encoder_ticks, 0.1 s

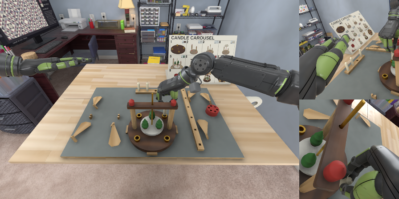R joints 97 38 -93 93 108 -57 -24, 501 -68 116, 1 -3 -100, 26 97 -2, 6, tips 15 35 124, 24 55 125, 7 56 125, -10 43 56, -22 42 51. L joints 80 75 -64 95 135 -60 -23, 474 269 239, -2 -56 -83, -71 59 -38, 29, tips 56 -104 74, 27 -143 97, 4 -153 102, -18 -145 97, -40 -123 85. Torso joints 423. Base. Head 0 42. Camera 107 1 499, 74 0 -67, 0 -100 0
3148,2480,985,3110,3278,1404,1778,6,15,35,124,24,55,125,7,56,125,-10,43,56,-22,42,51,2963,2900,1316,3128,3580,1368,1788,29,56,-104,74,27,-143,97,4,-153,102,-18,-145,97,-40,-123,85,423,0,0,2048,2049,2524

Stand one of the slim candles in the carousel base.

3152,2471,976,3110,3262,1401,1788,0,16,45,121,23,50,123,6,50,123,-10,43,55,-21,42,51,2963,2900,1316,3128,3580,1368,1788,30,56,-104,74,26,-144,97,4,-153,102,-17,-145,97,-40,-123,85,423,0,0,2048,2049,2524
